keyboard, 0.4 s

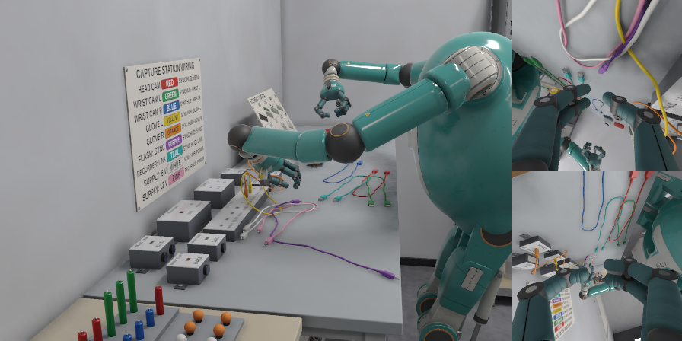R 264 274 1896, -8 67 -74, 91 -25 -32, 19, tips 0 -18 129, 12 17 131, -12 17 131. L 85 409 1506, 57 67 48, -81 33 49, 17, tips 0 17 145, 12 -17 146, -12 -17 147. Base. Camera 1275, -1 24 97, 100 3 0

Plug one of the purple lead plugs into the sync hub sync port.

R> x1 L> d1 f12 s3
